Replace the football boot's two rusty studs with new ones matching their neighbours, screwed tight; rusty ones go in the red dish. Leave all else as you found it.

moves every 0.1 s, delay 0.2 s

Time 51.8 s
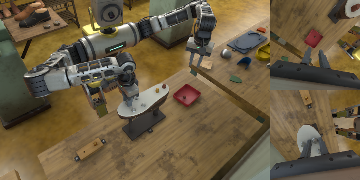C548 R491663378500600500424500565026e421615360 L572650428500600500415501552026e583614497

R500501500499440500500e503510497
R501500500500440500500
R500500500500439500500e502508498
R500501500500439500500
R500501500500440500500
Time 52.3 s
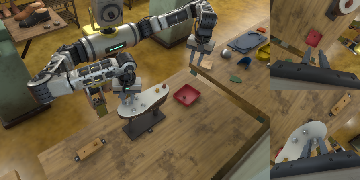C548 R491663378500600500409500460026e423620359 L572650428500600500415501553026e583614496

R500501500500440500500e503508498
R500500500500439500500
R500500501500441500500
R500500500500460500500e501504499
R500500500500483500500
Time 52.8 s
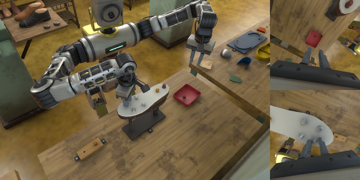C548 R491663378500600500485500401026e424626357 L571650428500600500415501553026e583614496

R500500500 L500500500
hold
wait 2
R500500500500501500474
hold
hold
